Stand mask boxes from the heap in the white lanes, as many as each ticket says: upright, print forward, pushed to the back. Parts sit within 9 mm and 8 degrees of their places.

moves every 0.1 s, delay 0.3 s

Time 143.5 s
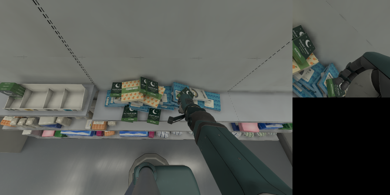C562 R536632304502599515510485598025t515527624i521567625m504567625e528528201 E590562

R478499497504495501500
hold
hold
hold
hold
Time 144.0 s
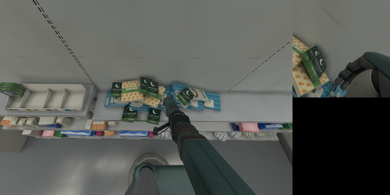C562 R522631303500597524498476597025t515527624i521567625m504567625e527527197 E590562

hold
R496506513494501502500
R493513528489503504500
R489519541485504506500
R486523548483505506500
R486524550482506506500
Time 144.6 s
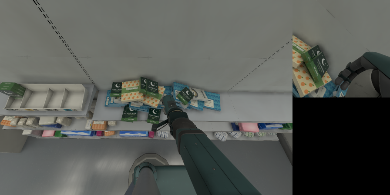C562 R520634308497599516501484599025t515527624i521567625m504567625e526529206 E590562

R486524550481507505500
R485525550481508505500
R485525551482508504500
R486523549483508503500
R488521544484508502500
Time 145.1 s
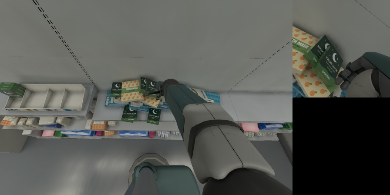C562 R512647333487597481513521597025t515527624i521567625m504567625e523544240 E590562

R490518537487507501500
R491514530490506501500
R494507517495503500500
hold
R500498500501500500500
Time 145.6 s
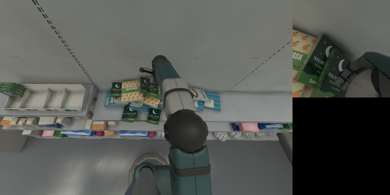C562 R506657353480588458524546585025t515527624i521567625m504567625e521570262 E590562

hold
hold
hold
hold
hold
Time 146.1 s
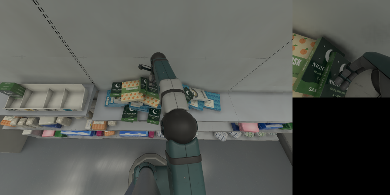C562 R505659356479587456525549584025t515527624i521567625m504567625e520580267 E590562

hold
R500499500
hold
hold
hold
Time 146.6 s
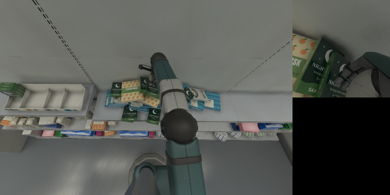C562 R505658356479587456525548584025t515527624i521567625m504567625e520579267 E590562

Rt504501500i500504501m500501501
Rt527513498i501523501m499513504
Rt546533486i503552491m499535504
Rt545550469i504558480m500565490
Rt520557458i504543477m501565478
Rt494547462i502523484
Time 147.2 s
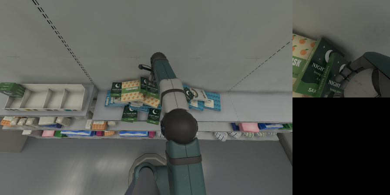C562 R505658356479587456525548584031t533534624i522583627m504575628e520579267 E590562

Rt490525479i501510492
Rt492510492i501507492m500509491
Rt493504499i500503496
R498504500t494503500
R493510500500499500500i500504496m500502498
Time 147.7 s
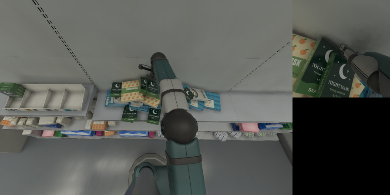C562 R505658356479587456525548584028t561601575i526639602m505649607e520579267 E590562

R490514500t501500500
R491514499500499500500t501500500
R494510495t501500500i501503496
R498505488500499500500t501500500i501502498
R500501484
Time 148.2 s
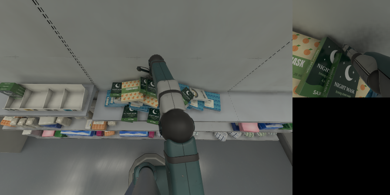C562 R502663356480587456524549584029t557604574i526642599m504654602e519582268 E590562

R500500482
R503495487t498501500i500502498
R508486495499501500500i500501498
R512478501499502500500
R515474504500503500500t501500500
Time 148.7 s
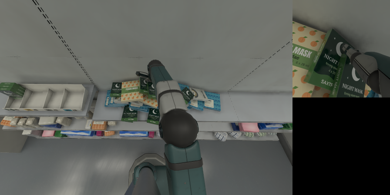C562 R501664349480587455523548584031t557603574i527644596m504654602e518573264 E590562

R513478503i500501498
R506489500500501500500t499500500i500501498
Ri500502497
hold
Ri500503497
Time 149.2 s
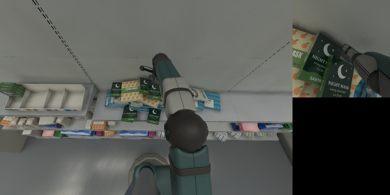C562 R507654350479587456526549583029t557604574i527642599m504654602e521570263 E590562

hold
Ri500499501
Rt511492505i499493507m500497503
Rt523467521i497483516m500489511
Rt513438538i496478517m500475518
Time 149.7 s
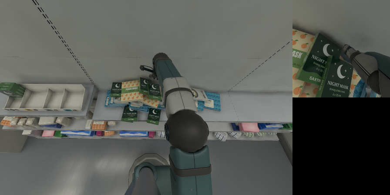C562 R507654350479587456526549583030t555604574i527643598m504654602e521570262 E590562

Rt479416544i496473517m500462518
Rt442416529m500466512
Rt451445511i499488506
Rt468472498
Rt487489497
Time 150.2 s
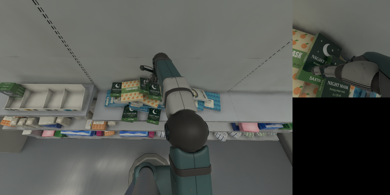C562 R507654350479587456526549583072t561530620i522614620m505619623e521570262 E590562

Rt493502500i500495502m500495500
R500498495501492499500t497512501i500488502m500487500
R499495490502482497500t499509501i500488501
R499492484503474496500t500511500i500489500m499489500
R499491479503468495500t500509500i500491500m499488500
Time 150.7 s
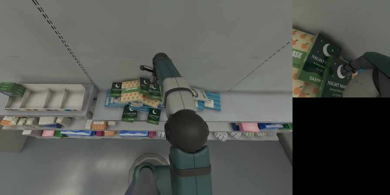C562 R507654349479587456525549584096t516492624i521604625m505604625e521570262 E590562

R498492478504464494500t500510500i500489500m500488500
R498493479504463493500t500510500i500490500m500488500
R499495482504464493500t500510500i500490500m500488500
R499498485504464492500t500509500i500490500m500495500
R499502487504464492500t500508500i500494500m500494500
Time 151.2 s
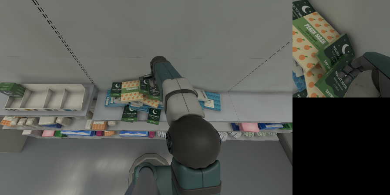C562 R508650340512591459480542588060t515509625i521584626m504584626e520560256 E590562

R499504489505463492500t500503500i500496500m500497500
R499505490505464491500i500497499m500498499
R499505490505464491500t500501500i500499500m500499500
R500505490505464490500
R501506490505464490500
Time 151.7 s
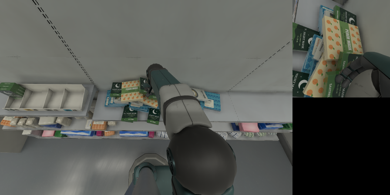C562 R509651334547588492430543557038t515520625i521572626m504573625e518550247 E590562

R501506490505465489500
R502507490506465489500
R503509491506465488500
R503512492506465488500
R503517495506466487500
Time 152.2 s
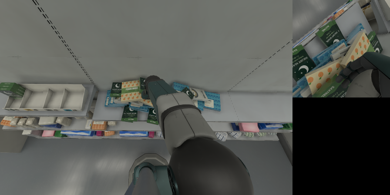C562 R509654330554576537417555509037t515521625i521572626m504572626e517546241 E590562

R504522498506466486500
R505525500506467486500
R505525502506469486500
R504525505505476489500
R503524508504483492500
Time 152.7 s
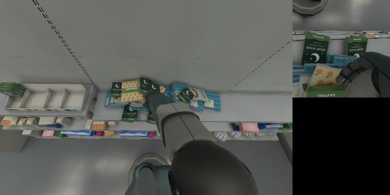C562 R510662329537559571438573472037t515521625i521572626m504572626e517545241 E590562

R502516507502490495500
hold
hold
hold
R498501510501500500500
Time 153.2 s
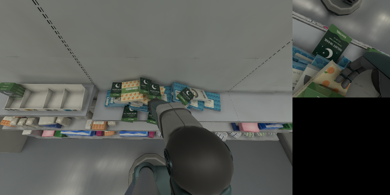C562 R511672333519549585463584460037t515521625i521572626m504572626e517551247 E590562

R497501520502500500500
R497501523
R498500520
R499499511
R500499503
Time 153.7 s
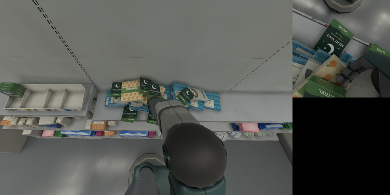C562 R510673339519548586462584461037t515521625i521572626m504572626e517555251 E590562

hold
hold
Rt500506500i500493500m500494500
hold
Rt500506500i500493500m500494500
Rt500506500i500498500m500494500
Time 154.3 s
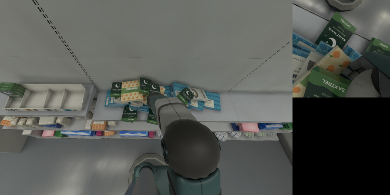C562 R510673342519548586462584461036t515521625i521572626m504572626e517556252 E590562

Rt500506500m500494500
Rt500501499i500500499m500494499
Rt500506498i500493498m500498498
Rt501517495i499487497m500495498
Rt502526491i499483495m500493497
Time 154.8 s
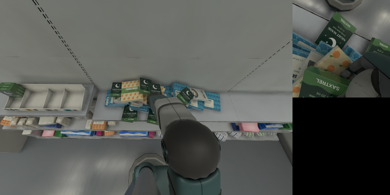C562 R510673342519548586462584461021t515528625i521566626m504563626e517556252 E590562

Rt503527490i499483494m501492497
R502492498t503527490i499482494m501491496
R506478494500501500500
R507464489500502501500
R505452484500502501500
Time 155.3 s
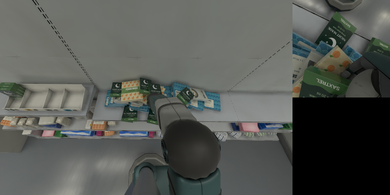C562 R510671342519548586462584462017t515531624i521563626m504562625e517555251 E590562

R502449482498507504500
R500453482495517508500
R499461485492526512500
R498470489491531513500
R498478492491533513500
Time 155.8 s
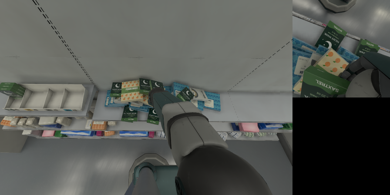C562 R512651335525550583455582464016t515531624i521562626m504562625e519544239 E590562

R498483493491534512500
R498486494492534511500
R499489495492534510500
R500491496492534509500
R500492496492534508500
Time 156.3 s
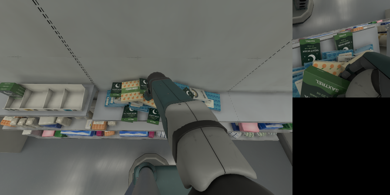C562 R512637328552572545421561493016t515531624i521562626m504562625e519539232 E590562

R500493496493535507500
R501493496493535507500
R502493496493535506500
R502494496493535505500
R502495495493535504500
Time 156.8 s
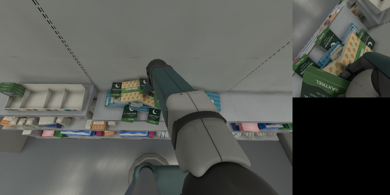C562 R512634324555583502421552533016t515531624i521562626m504562625e520541235 E590562

R502495494493535504500
R503497493494535503500
R503499491494536502500
R503499491494535501500
R503499491494532501500
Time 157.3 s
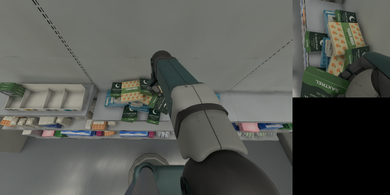C562 R512631320535585460452553570016t515531624i521562626m504562625e521543239 E590562

R502499493495524500500
R501500497498511500500
R500500499
R500499500500500500500
hold
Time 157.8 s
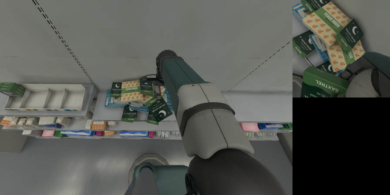C562 R513631315505580440493560580016t515531624i521562626m504562625e523543239 E590562

Rm500493498
B497500500
B492500499
B488500499
B484500499
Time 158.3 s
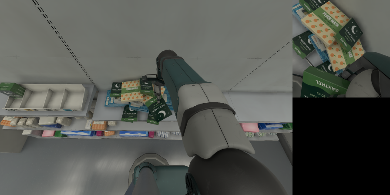C562 R512630315505580440493560580016t515531624i521562626m504562625e522543239 E590562

R499500499 B480500500
B476500499
B473500499
B469500499
B465500499
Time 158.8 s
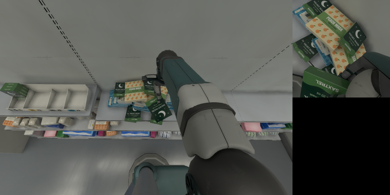C562 R512631315505580440493560580016t515531624i521562626m504562625e522543239 E590562

B462500498
B459500498
B455500498
B452500498
B448500498
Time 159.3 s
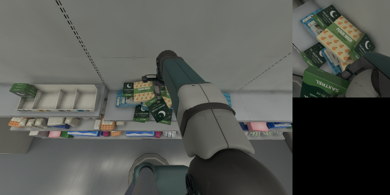C562 R512631315505580440493560580016t515531624i521562626m504562625e525543239 E590562

B445500498
B443500498
B441500498
B438500498
B436500497
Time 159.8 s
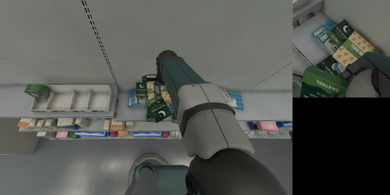C562 R512631315505580440493560580016t515531624i521562626m504562625e523543239 E590562

B434500497
B431500497
B430500497
B429500497
B427500497
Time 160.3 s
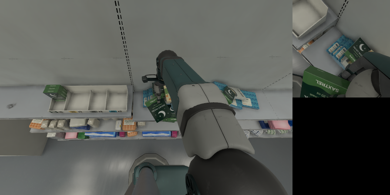C562 R512631315505580440493560580016t515531624i521562626m504562625e526543239 E590562

B426500497
B425500497
B426500497
B425500497
B424501497
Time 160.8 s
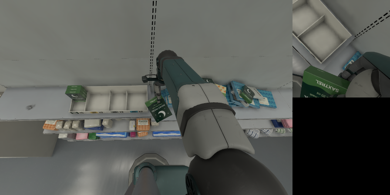C562 R513631315505580440493560580016t515531624i521562626m504562625e523543239 E590562

B424501497
B425500499
B425500499
B425500497
B426500497
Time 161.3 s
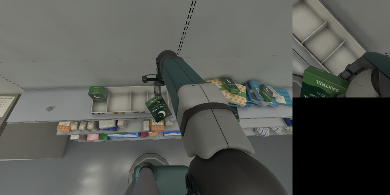C562 R513631315505580440493560580016t515531624i521562626m504562625e527543239 E590562

B427500497
B429500497
B430500497
B432500497
B433500497
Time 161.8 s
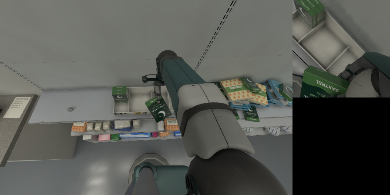C562 R513631315505580440493560580016t515531624i521562626m504562625e523543239 E590562

B436500498
B439500498
B441501497
B443501497
B445500500
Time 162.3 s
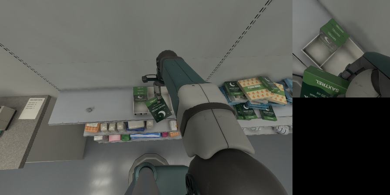C562 R513631315505580440493560580016t515531624i521562626m504562625e523543239 E590562

B449500501
B452500499
B455500498
B458500498
B462500498
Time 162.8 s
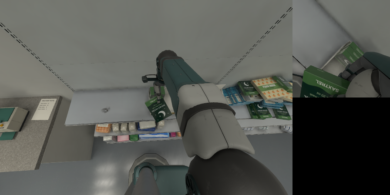C562 R513631315505580440493560580016t515531624i521562626m504562625e523543239 E590562

B465500498
B469500499
B473500499
B477500499
B480500499
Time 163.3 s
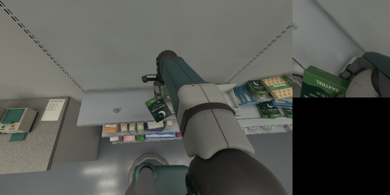C562 R513631315505580440493560580016t515531624i521562626m504562625e525543239 E590562

B484500500
B488500500
B492500500
hold
hold
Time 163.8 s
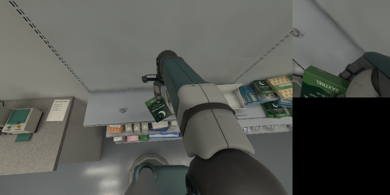C562 R513631315505580440493560580016t515531624i521562626m504562625e524543239 E590562

hold
hold
hold
R497515500499506500500
R495532500498512500500t502521493i500486495m500494498
